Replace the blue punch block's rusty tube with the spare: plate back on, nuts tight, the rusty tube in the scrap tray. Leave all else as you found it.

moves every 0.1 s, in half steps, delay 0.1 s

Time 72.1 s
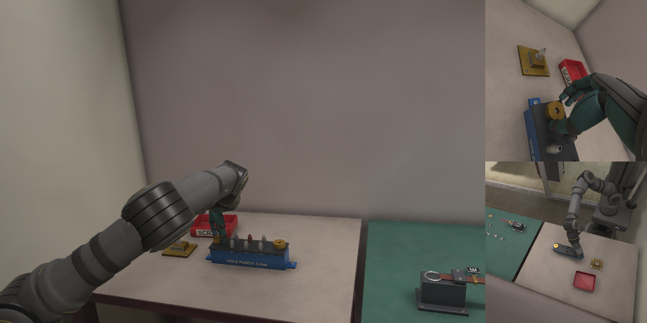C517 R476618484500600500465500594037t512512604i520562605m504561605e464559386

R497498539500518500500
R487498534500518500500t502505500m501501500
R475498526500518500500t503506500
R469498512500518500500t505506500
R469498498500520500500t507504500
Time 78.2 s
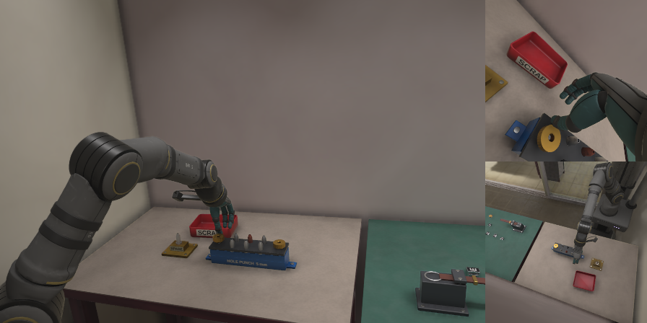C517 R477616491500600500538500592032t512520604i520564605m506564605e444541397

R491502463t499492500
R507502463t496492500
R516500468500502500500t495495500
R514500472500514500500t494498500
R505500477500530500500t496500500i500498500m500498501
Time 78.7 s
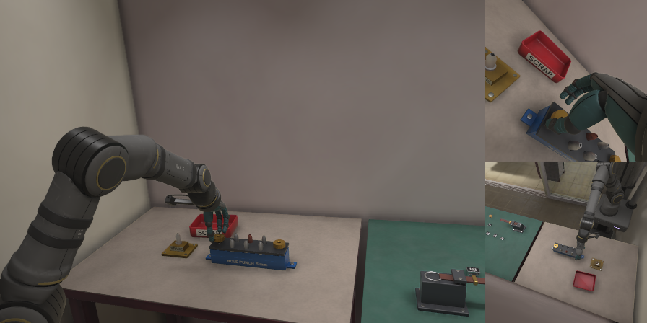C517 R474617485500600500538500592040t516512605i520564605m506564605e441538393

R498500482500532500500t499501500i500495500m500496501
R497498490500524500500i500495500m500495500
Rt501501500i500495500m500494500
R500498498500504500500t501506499i500498499m500497499
Rt501519496i499493498m499493497
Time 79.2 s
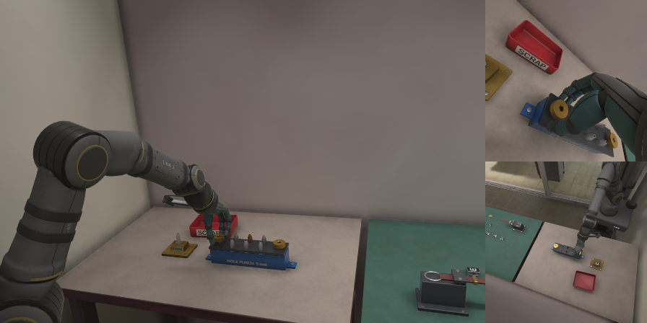C517 R475617481500600500553500585035t512511605i520559605m506559605e434535393

R500500500500496500500t500504500i500498500m500499500
R500502500498472500500t500503501i500502501m500501501
R500502500498442500500t501510498i499495499m500495498e575530459
R500500500500408500500t503526491i498488496m499487494
R502496500502386502500t503529488i498485495m499485493
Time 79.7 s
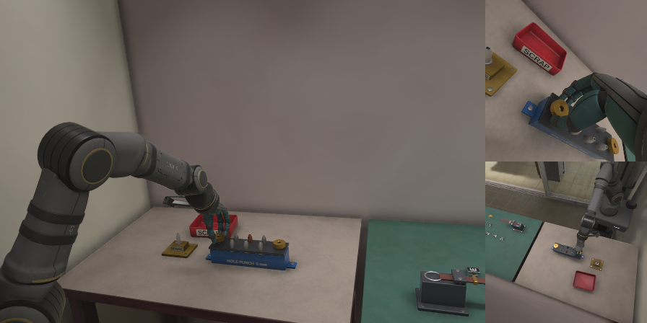C517 R474617481500600499542501591024t513521604i520558605m505557605e438536391

R502492500502372502500t502524491i499487496m500487495
R504492499502368502500t502523492i499486496
R502496500502378502500t501520494i499488497m500489497
R502500500502394502500t501515496i498491498m500491498
R500498498502430502500t501511497i499493498m500493498
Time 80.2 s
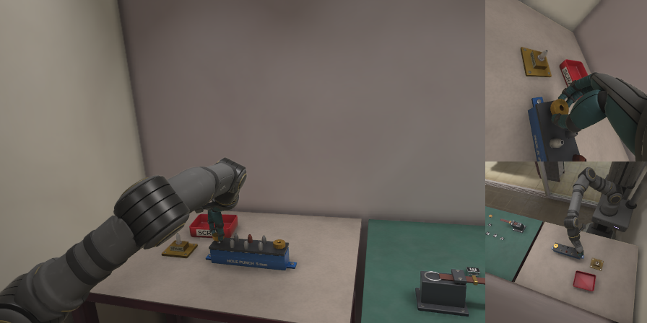C517 R475616481500600499457501590021t513522604i521557605m505555605e464559385

R500494498500464500500t500508498i499495499m500495498
Rt500505499i499497499m500496499
Rt500503499m500497499
hold
R502498500500500500500t501505499m500496499
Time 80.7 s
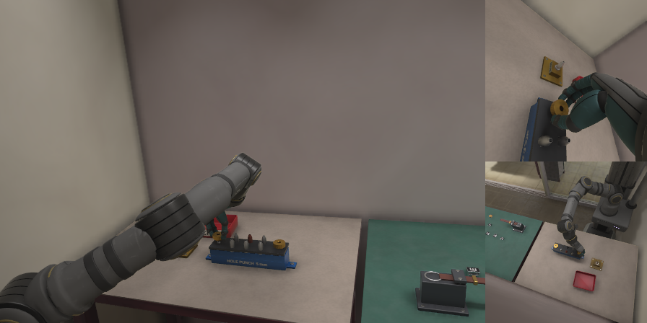C517 R475615481500600500431500573024t512521604i520557605m505556605e467566391

Rt501509498i500495499m500494498
Rt501514496i499492498m500492497
R500496498t501515496
R500490498m500492497
R500480498500502500500
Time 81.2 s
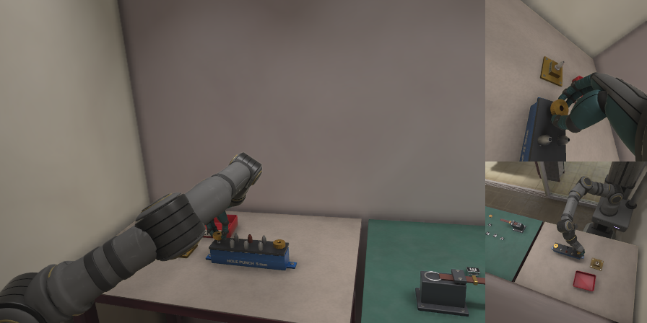C517 R475615481500600500431500573022t513521604i520557605m505555605e467566391

R499472490500514500500t501514497
R497472476500530500500
R491492447500552500500e477446408
R484518417500572500500t501512497i500494499m499494498e457430377
R480552400500584500500t501510497i500495499
